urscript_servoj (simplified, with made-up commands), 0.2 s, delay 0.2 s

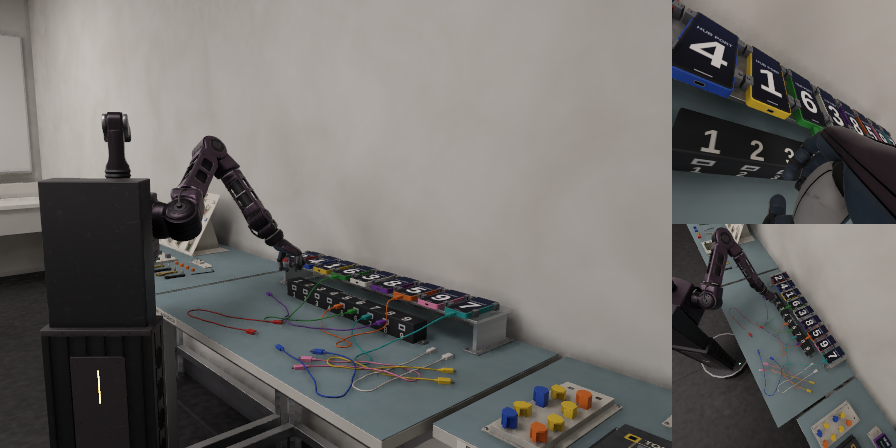R joints 127 2 130 132 -20 -17 -102, 303 -450 108, -1 -1 -100, 7 -100 1, 8, tips 15 24 91, 15 55 92, 6 36 62, -8 34 56, -18 33 50. Torso joints 649. Base. Camera -1469 -525 569, 99 -4 -17, -4 -100 1
servoj([2.2146, 0.0288, 2.2738, 2.2965, -0.3541, -0.2943, -1.7824])
rq_move(229)
set_thumb([0.015, 0.024, 0.091])
set_index([0.015, 0.055, 0.092])
set_middle([0.006, 0.036, 0.062])
set_ring([-0.008, 0.034, 0.056])
set_little([-0.018, 0.033, 0.050])
set_torso([0.649])
set_base([0.000, 0.000, 0.0000])

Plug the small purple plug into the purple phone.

servoj([2.1154, -0.0910, 2.4801, 2.2292, -0.1493, -0.3698, -1.9643])
rq_move(227)
set_thumb([0.014, 0.024, 0.091])
set_index([0.014, 0.055, 0.092])
set_middle([0.006, 0.036, 0.061])
set_little([-0.017, 0.033, 0.049])
set_base([0.000, 0.000, 0.0002])
